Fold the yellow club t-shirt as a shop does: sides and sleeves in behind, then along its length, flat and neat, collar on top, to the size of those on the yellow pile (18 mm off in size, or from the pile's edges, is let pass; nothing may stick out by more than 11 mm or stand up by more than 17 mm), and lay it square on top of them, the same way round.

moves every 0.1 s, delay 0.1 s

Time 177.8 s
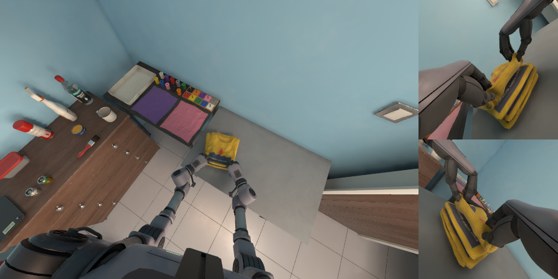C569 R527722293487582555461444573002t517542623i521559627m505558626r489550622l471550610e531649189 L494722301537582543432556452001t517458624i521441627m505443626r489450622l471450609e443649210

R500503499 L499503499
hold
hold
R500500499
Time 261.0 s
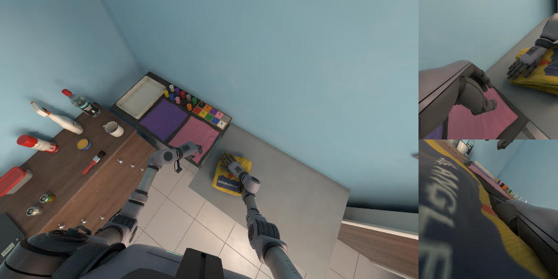C569 R534746290480594526441467574030t556604574i530643597m505653602r480645598l455624584e549649213 L481700303522597504422520441028t515474624i522432625m505431626r489460566l473462559e419649216

R500503499
R500503500t499500500m500500499
hold
hold
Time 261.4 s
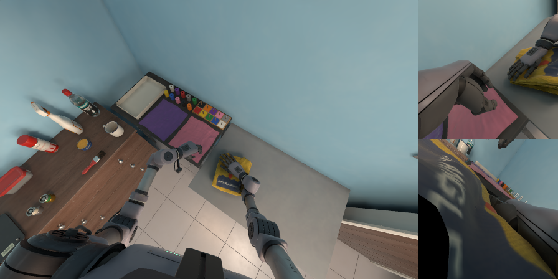C569 R534747290480594526441467574029t555604574i530643597m505654602r480645598l455624584e549649214 L481700303522597504422520441028t515474624i522432625m505431626r489460566l473462559e419649216

hold
Rt498501500m500499501
R500501500t497501500m500500501
Rt497501500i500500501
hold
Rt498501500m500499501
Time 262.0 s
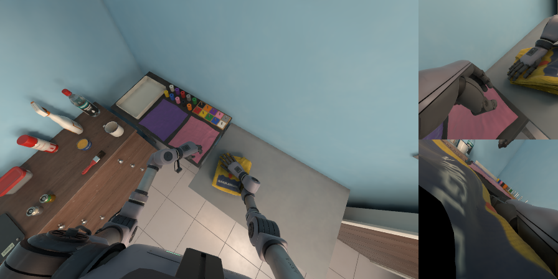C569 R534747290480594526441467574029t553605574i530643596m505654601r480645598l455624584e550648214 L481700303522597504422520441028t515474624i522432625m505431626r489460566l473462559e419649216

hold
Rm500499501
Rt500499500
Rt500499500
Rm500499501
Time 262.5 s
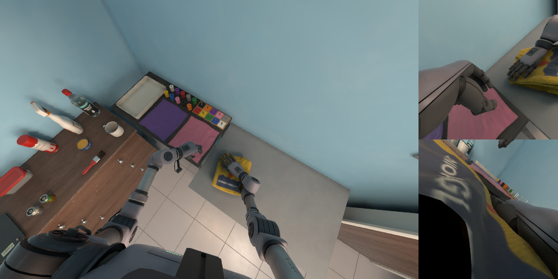C569 R534747290480595526441467574028t551605574i530643597m505654602r480645598l455624584e550648214 L481700303522597504422520441028t515474624i522432625m505431626r489460566l473462559e419649216

Rt498501500
hold
hold
R500498499
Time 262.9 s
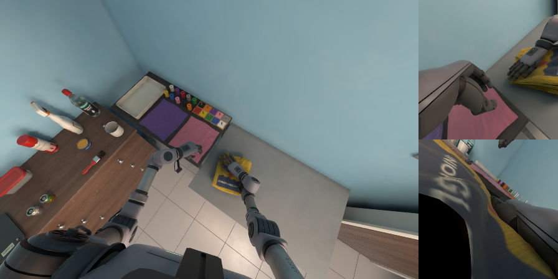C569 R534747290480595526441467574028t550605574i530643597m505653602r480645598l455624584e550648214 L481700303522597504422520441028t515474624i522432625m505431626r489460566l473462559e419649216

R500496499t500500501
R500494500t501500500
R500493501
R500493500t502500500m500501500
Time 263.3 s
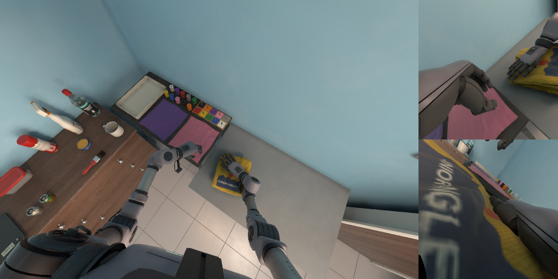C569 R534745290480595526441468574027t551605574i530643597m505653602r480645598l455624584e549650210 L481700303522597504422520441028t515474624i522432625m505431626r489460566l473462559e419649216

R500492500t504499500
R500492500t504499500
R500491500
R500491500
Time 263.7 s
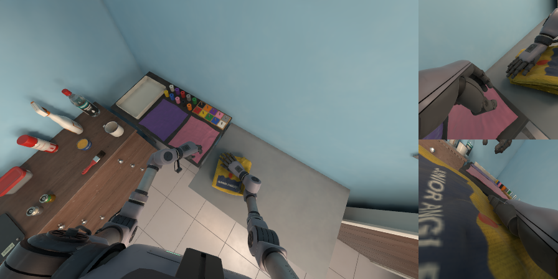C569 R534741290480595526441468574029t555604574i530643597m505654602r480645598l455624584e549651206 L481700303522597504422520441028t515474624i522432625m505431626r489460566l473462559e419649216

R500490500
R500490500t501499500
R500489500
R500489500t500499500
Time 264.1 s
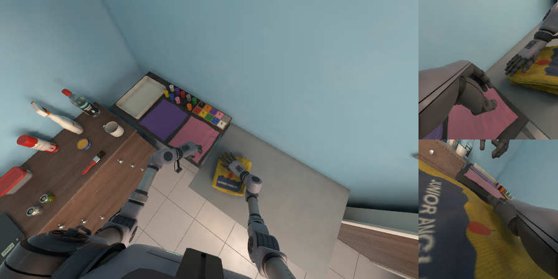C569 R534737290480595526441468574029t556604574i530643597m505654602r480645598l455624584e548651201 L481700302522597504422520441028t515474624i522432625m505431626r489460566l473462559e419649216

R500488500t500501500
R500487500
R501486500
R503485498499501501500
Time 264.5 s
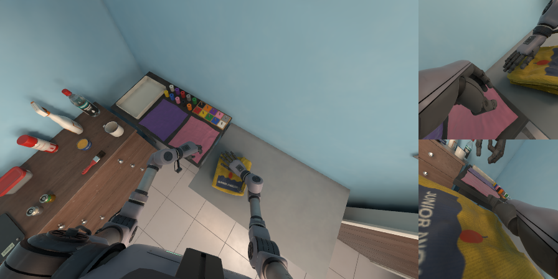C569 R534731290480595526441468574029t556604574i530643597m505654602r480645598l455624584e548652197 L481700303522597504422520441028t515474624i522432625m505431626r489460566l473462559e419649216

R507484497498502501500
R514483494497503500500
R519481492497503500500
R524480489498503500500
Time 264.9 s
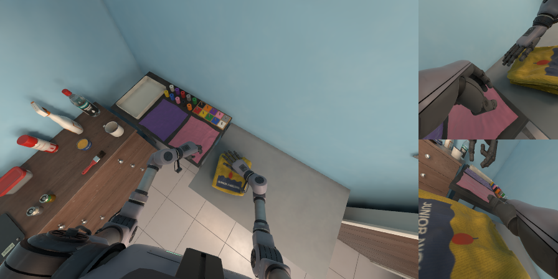C569 R538725288481595523444470577029t556604574i530643597m505654602r480645598l455624584e550652192 L481700303522597504422520441028t515474624i522432625m505431626r489460566l473462559e419649216

R526480489498502500500
R528480488498502500500
R529481488498503501500
R529483487497503501500
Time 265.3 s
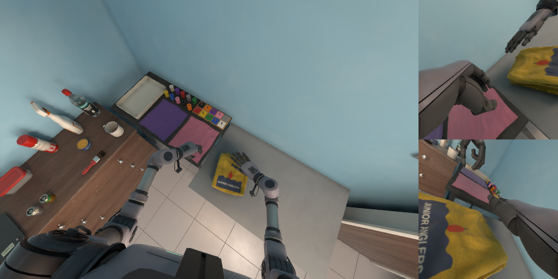C569 R551715282481596521448472581029t556604574i530643597m505654602r480645598l455624584e561650182 L481700303523597504422520441028t515474624i522432625m505431626r489460566l473462559e419649216

R527485488497503500500
R526486490498504500500
R525488490498505501500
R525489490498505502500
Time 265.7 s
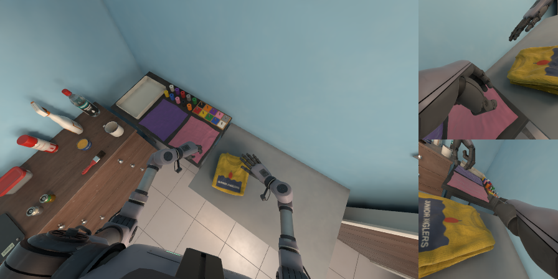C569 R563709277482597518453475585029t556604574i530643597m505654602r480645598l455624584e570647176 L481700303523597504422521441028t515474624i522432625m505431626r489460566l473462559e419649216

R525489491498505502500
R526490490498505501500
R526491490497505501500
R527492490497505501500
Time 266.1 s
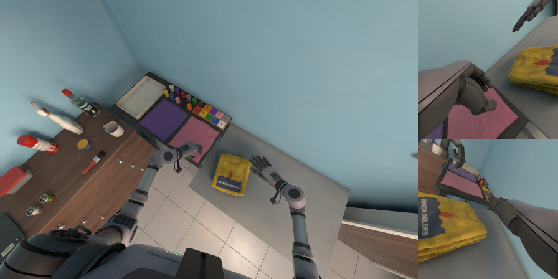C569 R574705273481597516460477589029t556604574i530643597m505654602r480645598l455624584e580643171 L481700302523597504422520441028t515474624i522432625m505431626r489460566l473462559e419649216

R527492491498505501500
R527493490498505501500
R525495490498504501500
R515497494499502501500
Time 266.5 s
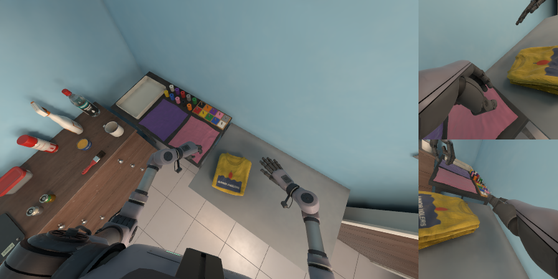C569 R585702269480597515467479592029t556604574i530643597m505654602r480645598l455624584e588637167 L481700302523597504422521441028t515474624i522432625m505431626r489460566l473462559e419649216

hold
hold
hold
R494509501501501499500
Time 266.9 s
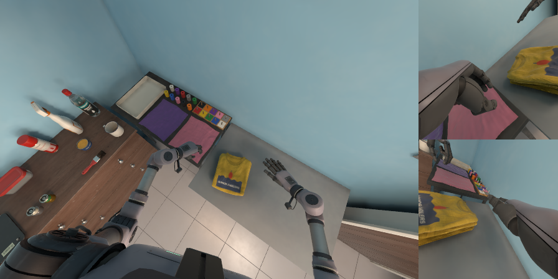C569 R586701268479597515467479592029t556604574i530643597m505654602r480645598l455624584e589637167 L481700303522597504422520441028t515474624i522432625m505431626r489460566l473462559e419649216

R488518502503501498500
R484521502504501498500
R485519503504501498500
R486519502504501498500
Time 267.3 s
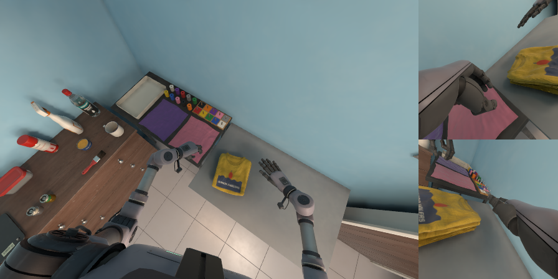C569 R581709269482596520468476592029t556604574i530643597m505654602r480645598l455624584e580641168 L481700302522597504422520441028t515474624i522432625m505431626r489460566l473462559e419649216

R487518502504501498500
R487518502504501498500
R488517502504501498500
R488516502504501498500
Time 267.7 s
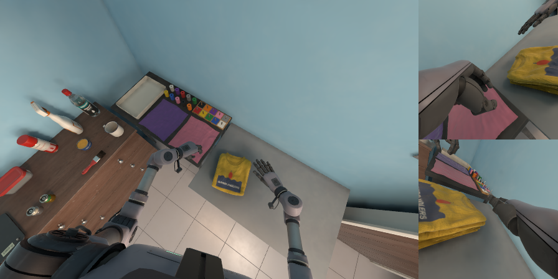C569 R575717270485596526469471590029t556604574i530643597m505654602r480645598l455624584e571645169 L481700303522597504422520441028t515474624i522432625m505431626r489460566l473462559e419649216

R489516502504501498500
R489515502504501498500
R489514502504501498500
R490514502
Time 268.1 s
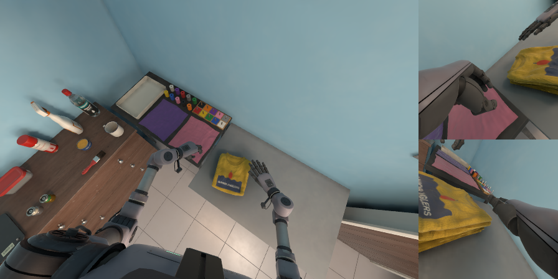C569 R571723271488594531469467589029t556604574i530643597m505654602r480645598l455624584e565647171 L481700303522597504422520441028t515474624i522432625m505431626r489460566l473462559e419649216

R491513502
R490512502
R489511502
R490511502
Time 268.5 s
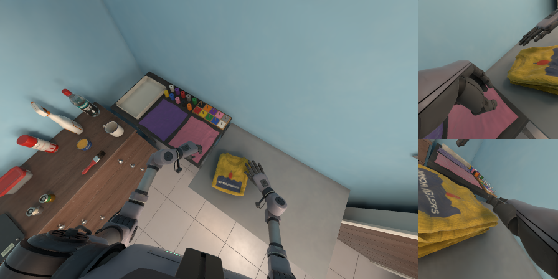C569 R566729272489594532469466589029t556604574i530643597m505654602r480645598l455624584e559649175 L481700302522597504422520441028t515474624i522432625m505431626r489460566l473462559e419649216

R492511502
R495510501
R496510500
R498510500
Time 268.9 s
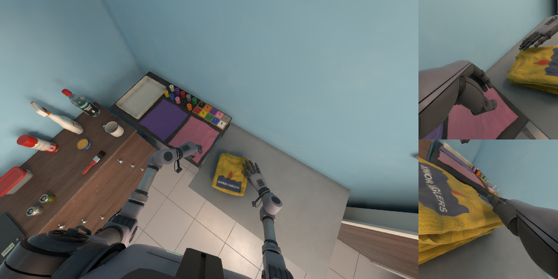C569 R564733273489594532469466589029t556604574i530643597m505654602r480645598l455624584e556650178 L481700303522597504422520441028t515474624i522432625m505431626r489460566l473462559e419649216

R499510500
R501510501
R501510500
R500509500
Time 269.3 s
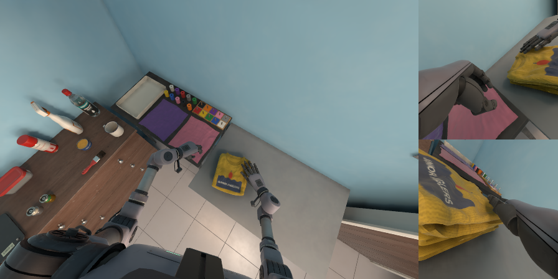C569 R564738273489594532469466589029t556604574i530643597m505654602r480645598l455624584e556651182 L481700303522597504422520441028t515474624i522432625m505431626r489460566l473462559e419649216

R499509500
R500509500
R500508500
R500508500
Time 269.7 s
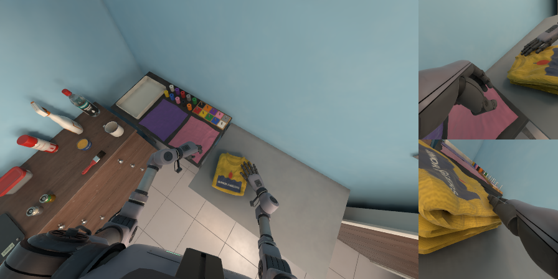C569 R564742273489594532469466589029t556604574i530643597m505654602r480645598l455624584e555651185 L481700302522597504422520441028t515474624i522432625m505431626r489460566l473462559e419649216

R500509500
R500509499
R500508499m500499500
Ri500499501
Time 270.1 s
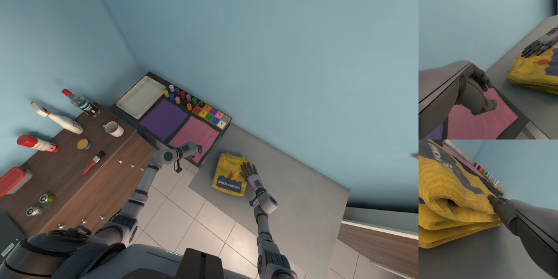C569 R564744273488594533469465588030t555604574i530644596m505655601r480645597l455624584e555651188 L481700303522597504422520441028t515474624i522432625m505431626r489460566l473462559e419649216

R500504499
R500503499t500499501
Ri500498502m500498502
hold
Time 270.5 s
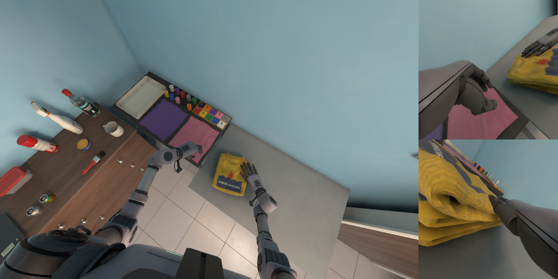C569 R564745273488594533469465588030t555604575i530644596m505654600r480645597l455624584e555651189 L481700303522597504422520441028t515474624i522432625m505431626r489460566l473462559e419649216

Rm500498503r500498502
Ri500498502
Ri500498503
Rm500497503
Rt501501499
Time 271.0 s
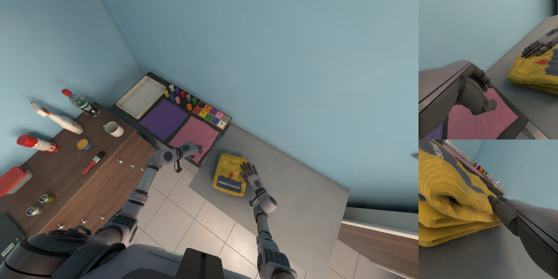C569 R564745273488594533469465588030t555603575i530644596m505654601r480645597l455624584e555651189 L481700303522597504422520441028t515474624i522432625m505431626r489460566l473462559e419649216

hold
Ri500498502
R500498499
R500491499i500498502
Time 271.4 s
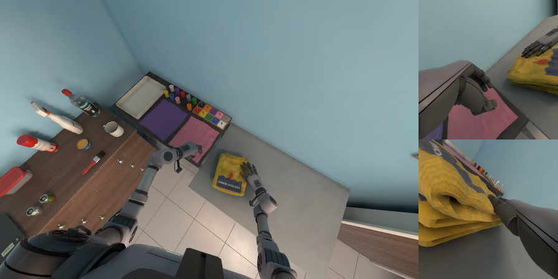C569 R563745273488594533469465588029t556604574i530643597m505653602r480645597l455624584e555651188 L481700303522597504422520441028t515474624i522432625m505431626r489460566l473462559e419649216

R500486498i500498502
R500484499i500499501
R500484500t499500501i500501499m500501499r500501499
R500486501i500502498
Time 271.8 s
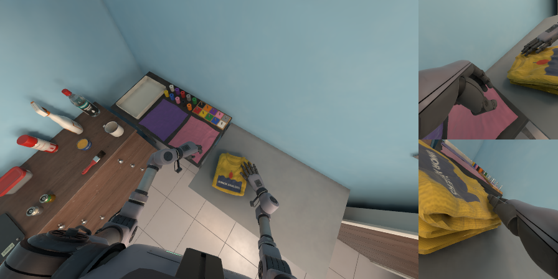C569 R564739273489594532469466589027t556604574i530641599m505651604r480644598l455624584e556651181 L481700302522597504422520441028t515474624i522432625m505431626r489460566l473462559e419649216

R500488500m500502499
R500490500t501500500m500501499
R500492498
R499493496m500501498
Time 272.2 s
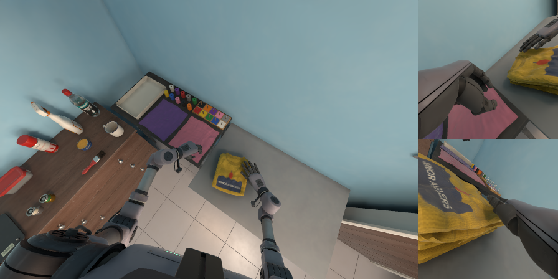C569 R563734273489594532469466589029t556604574i530643597m505653603r480645598l455624584e556650178 L481700302522597504422520441028t515474624i522432625m505431626r489460566l473462559e419649216

R497494491500499500500t499500500m500503497
R495495486500498500500t499500500m500503497
R494496483500498500500t499500500
R494497480500498500500m500501498
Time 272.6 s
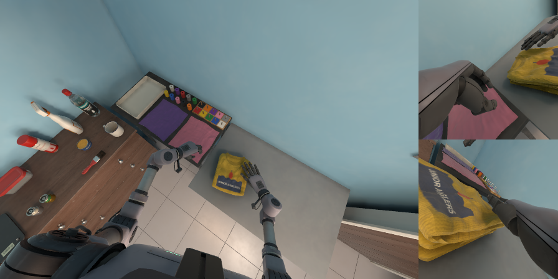C569 R562732269489594532468466588030t556604574i530643597m505654602r480645598l455624584e556649173 L481700303522597504422520441028t515474624i522432625m505431626r489460566l473462559e419649216

R494498480500498500500
R494498481500498500500
R493499481500498500500m500501498
R494501481500498500500m500502497
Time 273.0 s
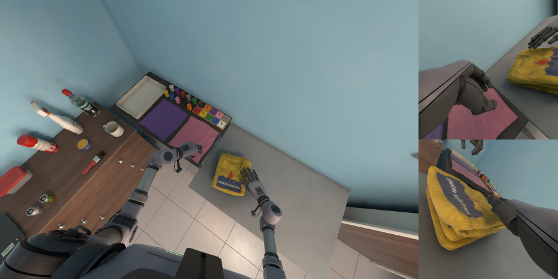C569 R559730260488594531465467587029t555604574i530643597m505652604r480645598l455624584e555647164 L481700303522597504422520441028t515474624i522432625m505431626r489460566l473462559e419649216

R494502481
R493502480500498500500m500503497
R493503480
R494504481499498500500m500503496
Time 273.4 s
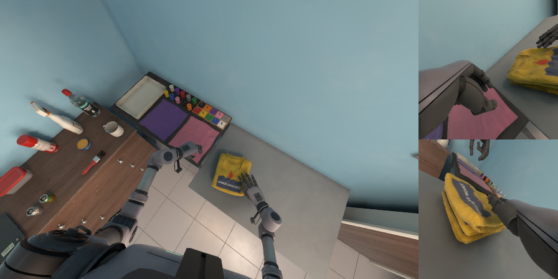C569 R556731251487594531462467586029t555604574i530643597m505652604r480645598l455624584e553645158 L481700302522597504422520441028t515474624i522432625m505431626r489460566l473462559e419649216

R495505485m500502497
R497505489500498500500m500500499
R498505494m500499501
R499505498m500499501
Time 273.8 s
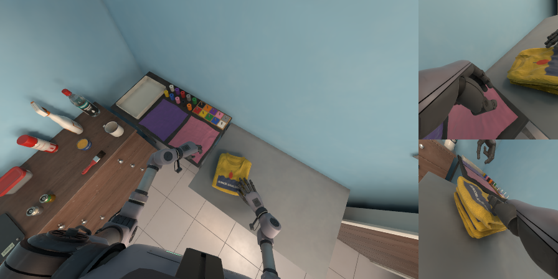C569 R555733246486594530461467586030t555604574i530643597m505654601r480645598l455624584e552644156 L481700303522597504422520441028t515474624i522432625m505431626r489460566l473462559e419649216

R500506500
R500507500
R500508500
R500508500
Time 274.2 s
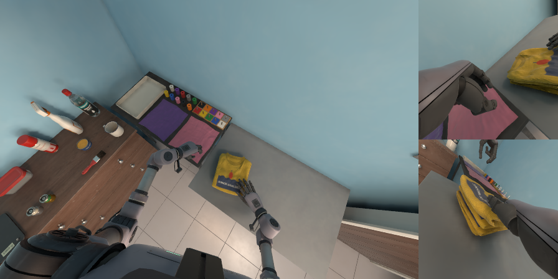C569 R554735245486594530460467586029t555604574i530643597m505653602r480645598l455624584e552645158 L481700303522597504422520441028t515474624i522432625m505431626r489460566l473462559e419649216

R500509500
R500509500
R500510500
R500511500
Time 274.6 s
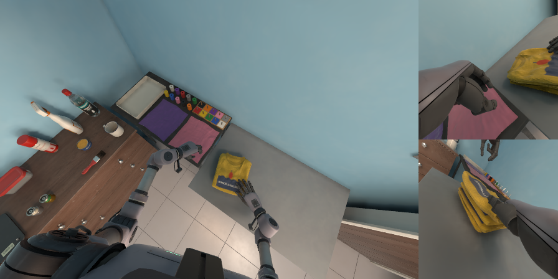C569 R554740245486594530460467586029t555604574i530643597m505653602r480645598l455624584e551647162 L481700302522597504422520441028t515474624i522432625m505431626r489460566l473462559e419649216

R500512500
R500512500
R500509501
R500505500
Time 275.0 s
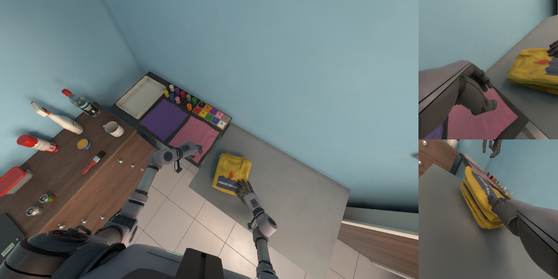C569 R554744245486594531460466585030t555604574i530644597m505654601r480645597l455624584e551648166 L481700303522597504422520441028t515474624i522432625m505431626r489460566l473462559e419649216

hold
Ri500499501
Rm500499501
hold
Rr500499501
Rm500499501
hold
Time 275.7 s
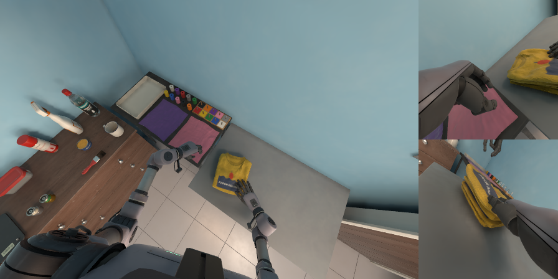C569 R554745245486594530460467585029t555604574i530643597m505653602r480644598l455624584e551648166 L481700303522597504422520441028t515474624i522432625m505431626r489460566l473462559e419649216

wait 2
R500493500m500500501
R500485500
R500483500
R500484500m500499500
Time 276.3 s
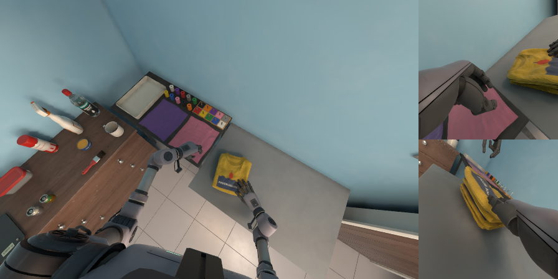C569 R554741245486594530460467586029t555604574i530643597m505653602r480644598l455624584e551647162 L481700302522597504422520441028t515474624i522432625m505431626r489460566l473462559e419649216

R500485500m500501499
R500487500m500501499
R500489500
R499490501500499500500m500500499
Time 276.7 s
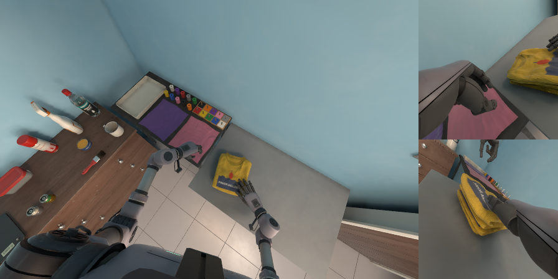C569 R554735245486594530460467586030t555604574i530643597m505654602r480644598l455624584e552645157 L481700302522597504422520441028t515474624i522432625m505431626r489460566l473462559e419649216

R497493501500496500500m500501498
R495494502500493500500m500500499
R491495505500491500500m500500501
R487495506500491500500
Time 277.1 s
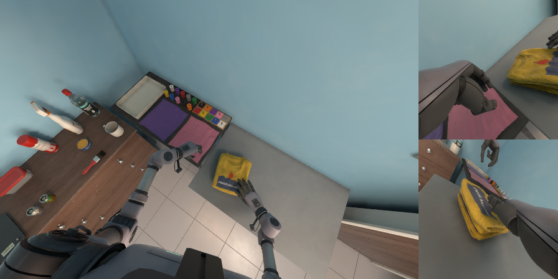C569 R553732246485595529454467583030t555604574i530643597m505654601r480644598l455624584e554645157 L481700303522597504422520441028t515474624i522432625m505431626r489460566l473462559e419649216

R483496507500491500500m500499501
R481496508500491501500
R482497509500491501500
R483498508499491500500
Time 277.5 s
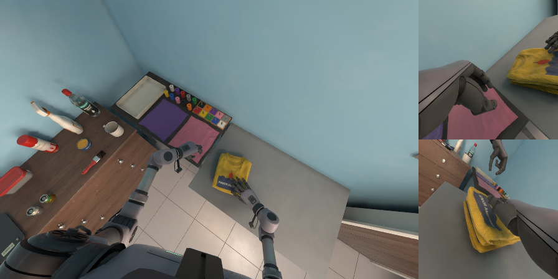C569 R545730249481595526443467576029t555604574i530643597m505653602r480644598l455624584e553646161 L481700303522597504422520441028t515474624i522432625m505431626r489460566l473462559e419649216

R483500507499492500500
R483500508500491500500r500501500
R482502508500491501500
R482502509500491501500
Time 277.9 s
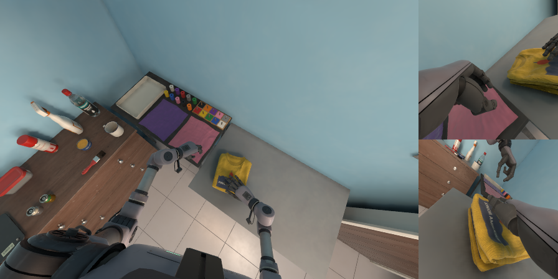C569 R539730252478595523435468569029t555604574i530643597m505653602r480645598l455624584e551647164 L481700302522597504422520441028t515474624i522432625m505431626r489460566l473462559e419649216

R482503508500491500500
R485504507500491500500
R489504505500491500500
R493504504499492500500
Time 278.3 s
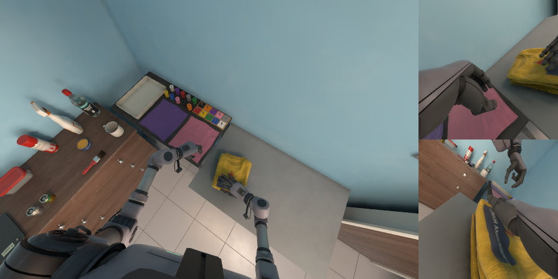C569 R531732255475595520426468560029t555604574i530643597m505653602r480645598l455624584e549649171 L481700302522597504422520441028t515474624i522432625m505431626r489460566l473462559e419649216

R497505502499495500500
R499505500
R500506500
R500507500
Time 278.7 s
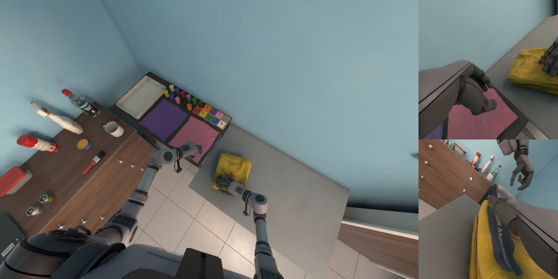C569 R529734256474595518422468554029t555604574i530643597m505653602r480645598l455624584e550650176 L481700302522597504422520441028t515474624i522432625m505431626r489460566l473462559e419649216

R500508500
R500509499
R500509500
R500509501
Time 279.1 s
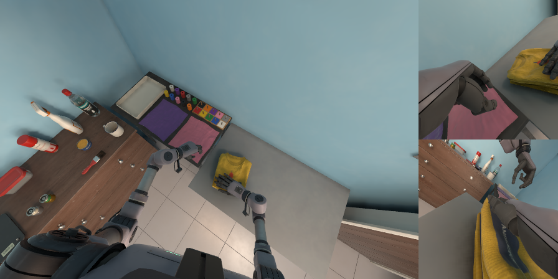C569 R529737256474595518422468554029t555604574i530643597m505653602r480645598l455624584e550651178 L481700302522597504422520441028t515474624i522432625m505431626r489460566l473462559e419649216

R500510500
R500512499
R500512500
R500511501
